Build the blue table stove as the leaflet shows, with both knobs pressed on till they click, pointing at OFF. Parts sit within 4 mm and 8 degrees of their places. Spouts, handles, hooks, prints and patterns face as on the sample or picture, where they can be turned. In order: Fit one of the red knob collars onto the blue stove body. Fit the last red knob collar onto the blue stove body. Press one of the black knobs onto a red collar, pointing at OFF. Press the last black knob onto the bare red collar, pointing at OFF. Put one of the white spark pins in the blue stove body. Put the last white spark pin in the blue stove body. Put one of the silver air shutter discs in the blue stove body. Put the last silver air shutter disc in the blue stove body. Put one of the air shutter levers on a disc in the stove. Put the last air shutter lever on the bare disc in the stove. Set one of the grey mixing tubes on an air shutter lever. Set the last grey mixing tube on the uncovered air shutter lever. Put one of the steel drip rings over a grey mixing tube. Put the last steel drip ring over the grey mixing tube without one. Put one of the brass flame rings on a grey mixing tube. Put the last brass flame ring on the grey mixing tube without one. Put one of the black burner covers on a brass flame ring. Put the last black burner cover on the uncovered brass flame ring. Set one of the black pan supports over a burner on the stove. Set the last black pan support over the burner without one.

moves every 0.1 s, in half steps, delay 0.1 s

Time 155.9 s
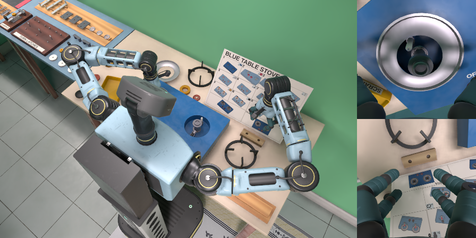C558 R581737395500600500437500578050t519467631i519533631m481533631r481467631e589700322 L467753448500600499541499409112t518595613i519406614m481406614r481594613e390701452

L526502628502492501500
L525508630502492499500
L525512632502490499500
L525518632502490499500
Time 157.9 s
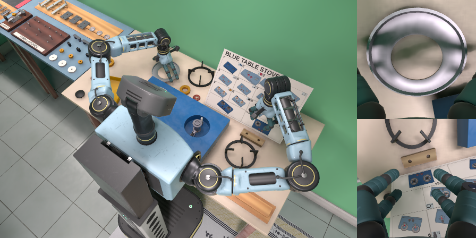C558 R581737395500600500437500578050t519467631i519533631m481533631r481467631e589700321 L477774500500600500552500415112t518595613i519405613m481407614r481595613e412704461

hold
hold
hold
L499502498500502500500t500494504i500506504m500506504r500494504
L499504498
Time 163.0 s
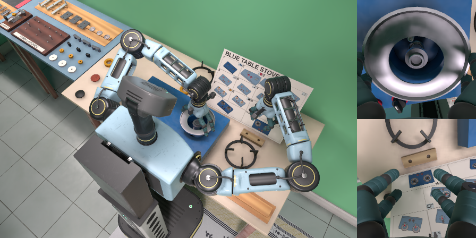C558 R581737395500600500437500578050t519467631i519533631m481533631r481467631e589700321 L516751405500600499562499422112t519579622i519420622m481420622r481579622e455682449

L499536498
L498536499
L496536499
L498530501
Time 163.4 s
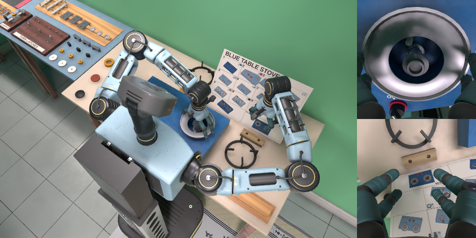C558 R581737395500600500437500578050t519467631i519533631m481533631r481467631e589700321 L516756405500600500562500422112t518579622i519420622m481420622r481579622e456683449

L498524501
hold
hold
hold
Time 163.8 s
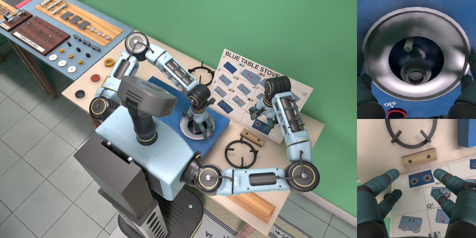C558 R581737395500600500437500578050t519467631i519533631m481533631r481467631e589700321 L516760405500600500562500422112t518579622i519420622m481420622r481579622e457685449

L498502499
hold
Lt500492504i500510505m500512506r500491505
L498504499t500497502i500503502m500504502r500497502
Lt500501499i500499499m500499499r500501499
L498504499t500504498i500496498m500496498r500503498
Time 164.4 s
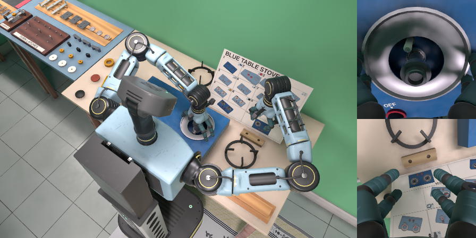C558 R581737395500600500437500578050t519467631i519533631m481533631r481467631e589700321 L516761405500600500562500422112t518580622i519419621m481419621r481580622e457685449

L498498501t500506497i500495497m500495497r500506497
L498474501t500513493i500488493m500488493r500511493e493482496
L498448501i500490494m500491494
L498440499t500506496i500494496m500494496
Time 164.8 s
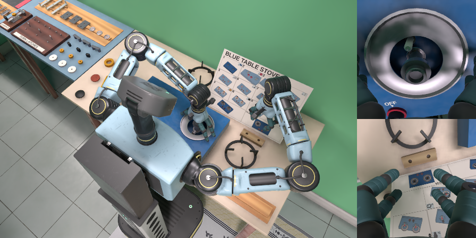C558 R581737395500600500437500578050t519467631i519533631m481533631r481467631e589700321 L516758405500600500562500422112t518589617i519411617m481411617r481587618e457685449

L498452499
L498474499r500503498
hold
hold
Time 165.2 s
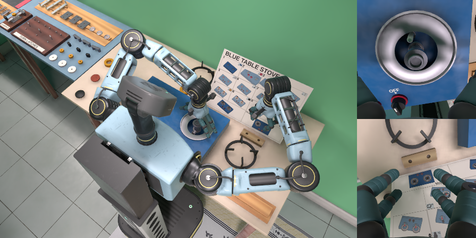C558 R581737395500600500437500578050t519467631i519533631m481533631r481467631e589700321 L516750405500600500562500422112t518592615i519408615m481408615r481592615e455681448

hold
L495482510500498500500t500495503i500506504m500506504r500494504
L492464523t500489507i500512508m500512508r500488508
L489460545500494500500t500489507i500512508m500512508r500488508
L484472563500494500500t500488507i500512507m500512507r500488507
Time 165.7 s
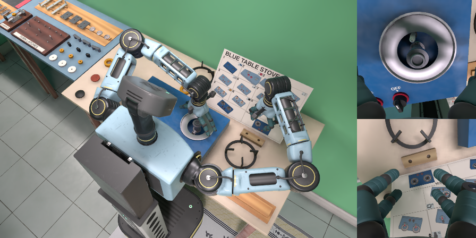C558 R581737395500600500437500578050t519467631i519533631m481533631r481467631e589700321 L515748406500600500563500422112t518588618i519412618m481412618r481588618e453680449

L481486575500492500500t500489507i500510506m500510506r500490506
L480498579500492500500t500489507i500510506m500509506r500491506
L482506579502490499500t500488507i500513507m500513507r500487507
L482512579502490499500t500487504i500512505m500513505r500487505
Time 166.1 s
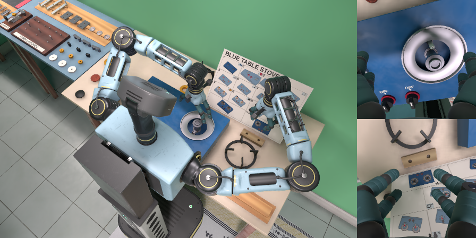C558 R581737395500600500437500578050t519467631i519533631m481533631r481467631e589700321 L512744420500600499566499425112t518572628i519427627m481426627r481574627e443682454

L482514579502490499500t500487502i500512503m500513503r500487503
L482516579500488500500t500488500i500510501m500510501r500490501
L482518579501488502500t500488500i500513500m500514500r500486500e466512510
L482520579501488502500t500488500i500512500m500513500r500487500e469512509
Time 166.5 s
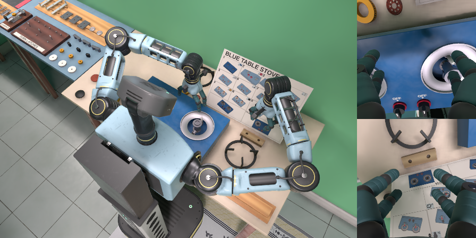C558 R581737395500600500437500578050t519467631i519533631m481533631r481467631e589700321 L510746434500600499571499430100t518556631i519440631m481440631r481560631e436685457

L481522577502490499500t500488500i500512500m500513500r500487500e471512509
L481522577502490499500t500495500i500511500m500506500r500494500
L481524577502490499500t500496500i500505500m500506500r500494500
L481526575502490499500t500498500i500505500m500505500r500495500
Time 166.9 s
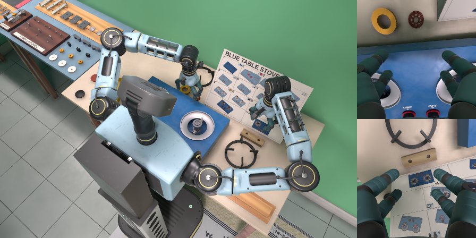C558 R581737395500600500437500578050t519467631i519533631m481533631r481467631e589700321 L507750448500600499576499435075t518545631i519454631m481453631r481547631e430688458

L483530574502490499500t500495500i500504500m500507500r500493500
L482532572502490499500t500499500i500501500m500501500r500499500
L485538567i500501500m500501500r500499500
L486548558500494500500
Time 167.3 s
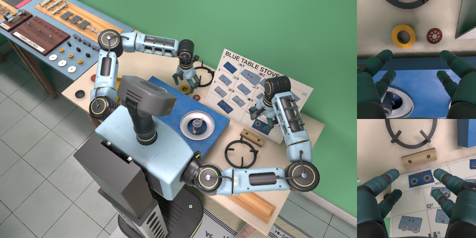C558 R581737395500600500437500578050t519467631i519533631m481533631r481467631e589700321 L504755461500600500579499439069t518542631i519457631m481458631r481542631e427691460

L491556538
L493558519
L497544503
hold
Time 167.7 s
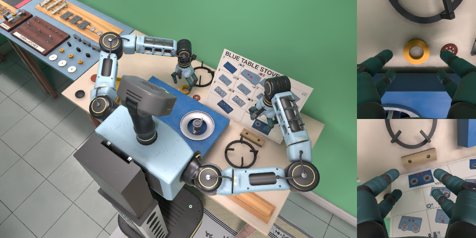C558 R581737395500600500437500578050t519467631i519533631m481533631r481467631e589700321 L502764468500600499581499441070t518543631i519457631m481457631r481543631e427696461

L499508496502500499500
hold
hold
L500512500t500495500i500505500m500506500r500494500
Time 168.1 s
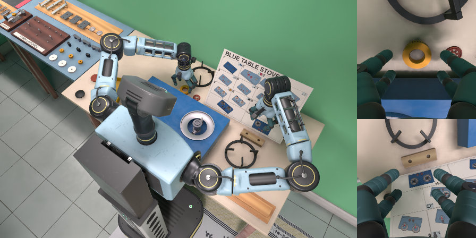C558 R581737395500600500437500578050t519467631i519533631m481533631r481467631e589700321 L502766467500600500581500441070t518543631i519457631m481457631r481543631e427696461

L500526500
L500538500501500502500t500495500i500505500
L499542498t500495500i500505500m500505500r500495500
L499536498t500495500i500505500m500505500r500495500
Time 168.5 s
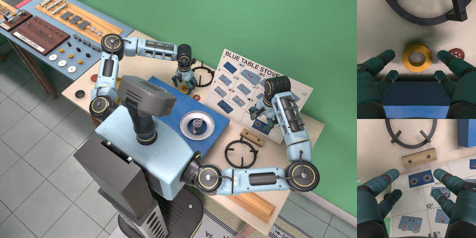C558 R581737395500600500437500578050t519467631i519533631m481533631r481467631e589700321 L503770468500600500581500441060t518538631i519461631m481462631r481538631e429698461

L499524498t500495500i500505500m500505500r500495500
L498512499t500495500i500505500m500505500r500495500
L498506499t500495500i500505500m500505500r500495500
Lt500495500i500505500m500505500r500495500
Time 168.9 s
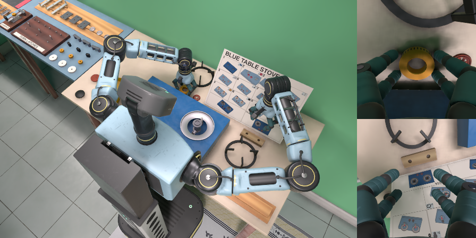C558 R581737395500600500437500577050t519467631i519533631m481533631r481467631e589700321 L503774467499600500581501441049t518532631i519467631m481468631r481532631e429699461

Lt500495500i500505500m500505500r500495500
Lt500495500i500505500m500505500r500495500
Lt501500500i500505500m500500501r500495500
Lt500498500i500503500m500503500r500498500
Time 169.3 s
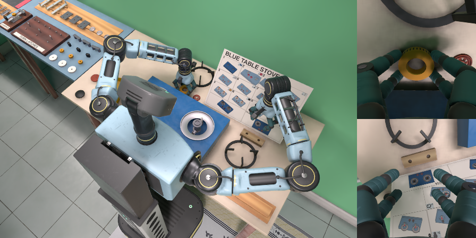C558 R581737395500600500437500578050t519467631i519533631m481533631r481467631e589700321 L503774467499600500581501441041t518528631i519471631m481471631r481528631e429699461

Lt500494499i500509498m500510498r500492498
Lt500489497i500515496m500516495r500486496
Lt500489497i500517495m500518495r500483495
hold
L499496498e501490498
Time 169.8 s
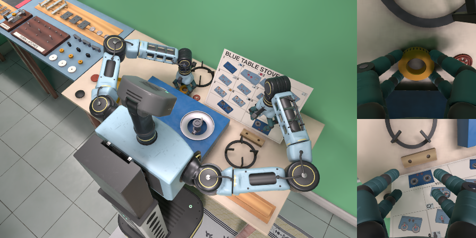C558 R581737395500600500437500578050t519467631i519533631m481533631r481467631e589700321 L502774467499600500581501441037t519526631i519473631m481473631r481527631e429699461

L499476496
L500452494
L500420487
L503402476
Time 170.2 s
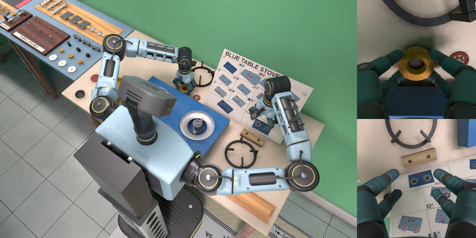C558 R581737395500600499437500578050t519467631i519533631m481533631r481467631e589700321 L503770467499600500581501441037t519526631i519473631m481473631r481527631e429697461

L508400452
L514412427
L519436404
L521456389e531462484
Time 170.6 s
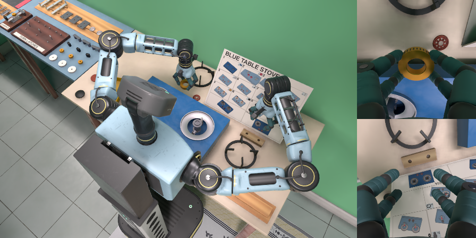C558 R581737395500600499437500578050t519467631i519533631m481533631r481467631e589700322 L504752458500600500581500441037t519526631i519473631m481473631r481527631e429689459

L523470380e539464484
L524474378498500499500e545466482
L523476376
L523476376
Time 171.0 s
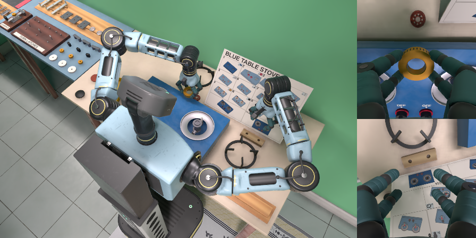C558 R581737395500600499437500578050t519467631i519533631m481533631r481467631e589700321 L509746438500600500581500441037t519526631i519473631m481473631r481527631e436683456

L523478376
L524480378
L523484380
L520494387
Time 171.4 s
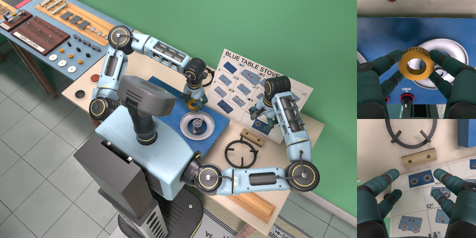C558 R581737395500600499437500578050t519467631i519533631m481533631r481467631e589700321 L513742417500600500581500441037t519526631i519473631m481473631r481527631e447678451

L514518421
L506540458e529502487
L500538487
hold
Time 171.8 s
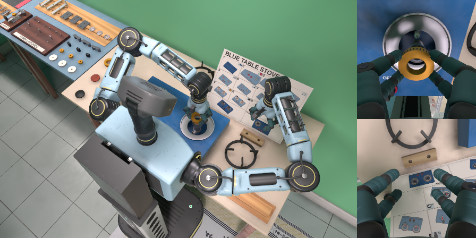C558 R581737395500600500437500578050t519467631i519533631m481533631r481467631e589700321 L516744405500600500581500441037t519526631i519473631m481473631r481527631e453678447

hold
hold
hold
L498508499
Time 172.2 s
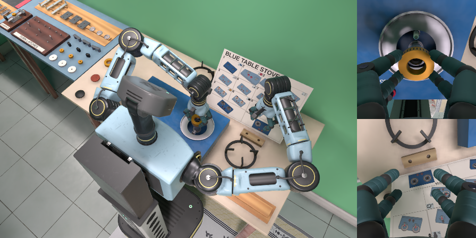C558 R581737395500600500437500577050t519467631i519533631m481533631r481467631e589700321 L516747405500600500581500441037t519526631i519473631m481473631r481527631e454678447

L498516499
L498518499
L498516499
L498516499
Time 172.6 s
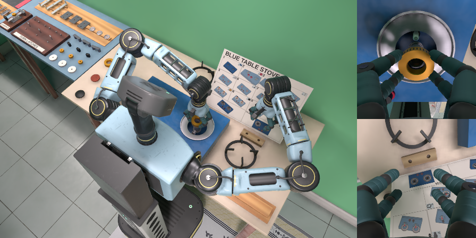C558 R581737395500600500437500578050t519467631i519533631m481533631r481467631e589700321 L516750405500600500581500441037t519526631i519473631m481473631r481527631e454679448

L498516499
hold
hold
hold
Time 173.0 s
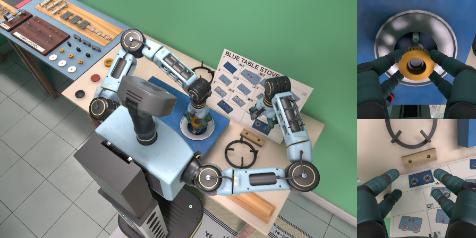C558 R581737395500600500437500578050t519467631i519533631m481533631r481467631e589700321 L516752405500600500581500441037t519526631i519473631m481473631r481527631e455680448

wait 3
L496502501
hold
hold
L498500499i501516496m501517496r501484496
Li501516496m501517496r501484496
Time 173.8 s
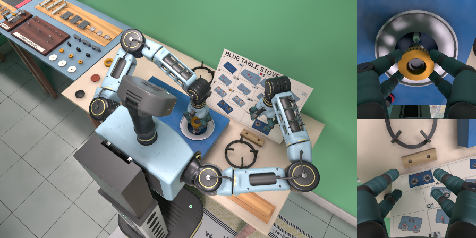C558 R581737395500600500437500578050t519467631i519533631m481533631r481467631e589700321 L516752405500600500581500441037t519526631i519473631m481473631r481527631e455680448

Li501516496m501517496r501484496
Lt499493498i501512497m501513497r501488497
L498504499t500498499i500504499m500504499r500496499
Lt500501500i500499500m500499500r500501500
L498506499t500503500i500497500m500497500r500503500
L496498501t500505500i500495500m500495500r500505500
L490478507502498499500t500517500i500484500m500484500r500516500
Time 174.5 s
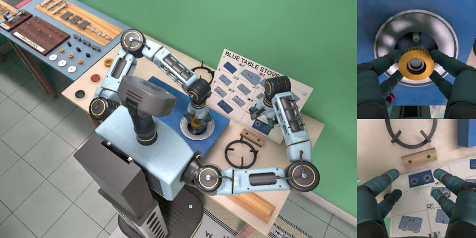C558 R581737395500600500437500578050t519467631i519533631m481533631r481467631e589700321 L516752405500600500581500441042t519528631i519471631m481471631r481529631e455680448

L480454516502494499500i500486500m500486500
L455446539500488500500t500510500i500490500m500490500r500510500
L431454562500482500500
L412474581500476500500
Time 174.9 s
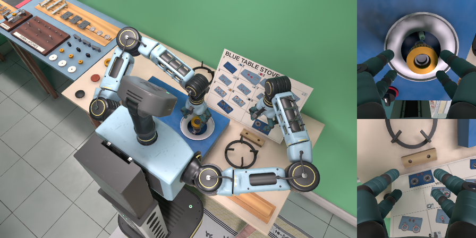C558 R581737395499600500437500578050t519467631i519533631m481533631r481467631e589700321 L511745409501600500583500445069t519543631i519458631m481458631r481542631e445677451

L404488589501470502500e373508528
L400500593501466502500e368518521
L400508593501464502500e368526512
L400512591501464502500
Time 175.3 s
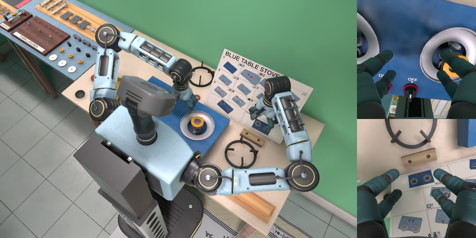C558 R581737395499600500437500578050t519467631i519533631m481533631r481467631e589700321 L495742424501600500592499460070t519543631i519457631m481457631r481543631e422680455

L400516593501462502500
L400518591501460502500
L400518593501458502500
L400518593501458504500
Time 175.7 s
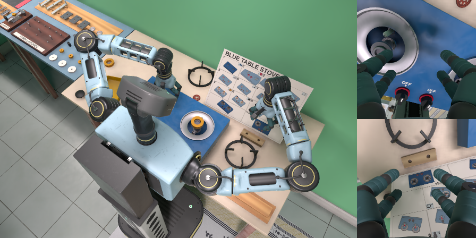C558 R581737395500600500437500578050t519467631i519533631m481533631r481467631e589700321 L478745441501600499598498482070t519543631i519457631m481457631r481543631e400690454

L400518593501458504500
L400518591503456503500
L400518591502456501500
L400518591502456501500
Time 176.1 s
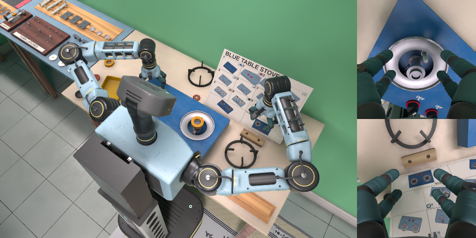C558 R581737395500600500437500578050t519467631i519533631m481533631r481467631e589700321 L461747457501600500600499508070t519543631i519457631m481457631r481543631e383702447

L400518593501456502500
L400518593501456504500
L400518593501456504500
L400518593503456503500
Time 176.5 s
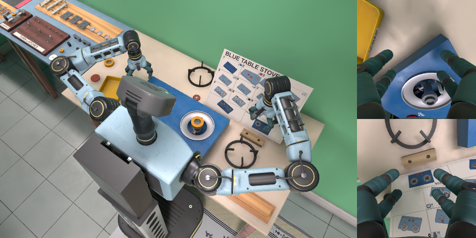C558 R581737395500600500437500578050t519467631i519533631m481533631r481467631e589700322 L444750473501600499594499533070t519543631i519457631m481457631r481543631e375710440

L400518593503458503500
L400518591502460501500
L400518591501460502500
L402518592501462502500
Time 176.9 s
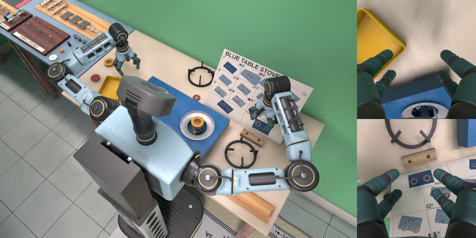C558 R581737395500600500437500578050t519467631i519533631m481533631r481467631e589700322 L427753489501600499583499555070t519543631i519457631m481457631r481543631e372713437

L402518592501464504500
L402518592503466503500
L402520590503468503500
L402522590502472501500
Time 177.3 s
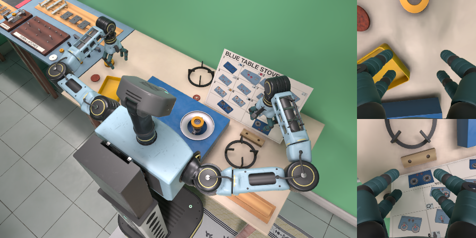C558 R581737395500600500437500578050t519467631i519533631m481533631r481467631e589700322 L413755503501600499571500570070t519543631i519457631m481457631r481543631e374712438

L408526584502476501500
Re499500502 L436540559503484503500e526482525
L467552531
L488542510
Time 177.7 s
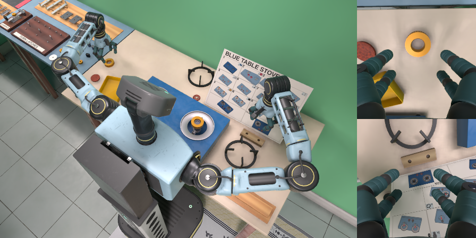C558 R581737396500600500437500577050t519467631i519533631m481533631r481467631e589700322 L397761518501600499559500580070t519543631i519457631m481457631r481543631e379708444

hold
L498508499
hold
hold
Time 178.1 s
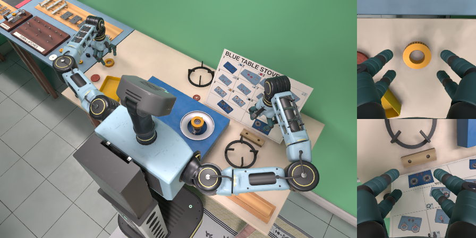C558 R581737395500600500437500578050t519467631i519533631m481533631r481467631e589700322 L396765518500600500559500581070t519543631i519457631m481457631r481543631e379709444

hold
hold
L501500498
L503500497
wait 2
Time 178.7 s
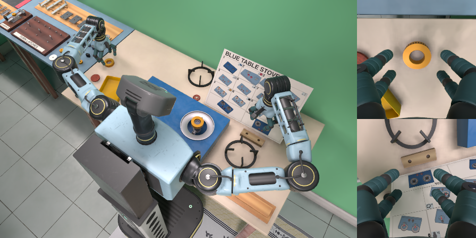C558 R581737395500600499437500578050t519467631i519533631m481533631r481467631e589700322 L396765518500600500559500581070t519543631i519457631m481457631r481543631e379709444

hold
L501514498t500494500i500505500m500505500r500495500
L503528497
L501542498i500505500r500495500
L501544498t500495500i500505500m500505500r500495500
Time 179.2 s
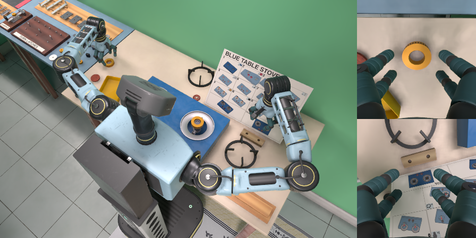C558 R581737395500600499437500577050t519467631i519533631m481533631r481467631e589700322 L397767518500600500559500581063t519539631i519460631m481460631r481540631e379709444

L499534498t500495500i500505500m500505500r500495500
L499524498t500495500i500505500m500505500r500495500
L499512498t500495500i500505500m500505500r500495500
Lt500495500i500505500m500505500r500495500
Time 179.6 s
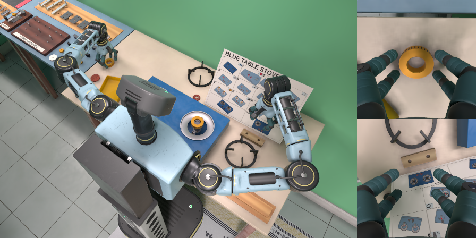C558 R581737395500600499437500578050t519467631i519533631m481533631r481467631e589700322 L397774518500600500559500581051t519533631i519466631m481466631r481534631e379710444

Lt500495500i500505500m500505500r500495500
Lt500495500i500505500m500505500r500495500
Lt500495500i500505500m500505500r500495500
Lt500501500i500505500m500501500r500495500
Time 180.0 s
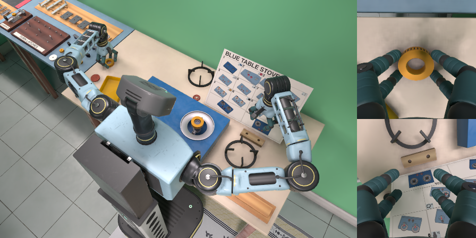C558 R581737395500600499437500578050t519467631i519533631m481533631r481467631e589700322 L397774518500600500559500581042t519528631i519470631m481470631r481529631e379710444

Lt500499500i500501500m500502500r500499500
Lt500495499i500507498m500508498r500493498
Lt500490498i500513497m500515497r500487497
Lt500488497i500517495m500519495r500483495
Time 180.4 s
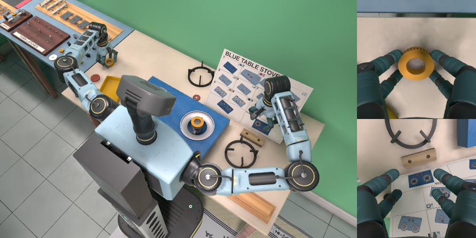C558 R581737395500600499437500578050t519467631i519533631m481533631r481467631e589700322 L397774518500600500559500581040t519528631i519472631m481471631r481528631e379710444

Lm500518495
L501496496
L507480489
L518460478
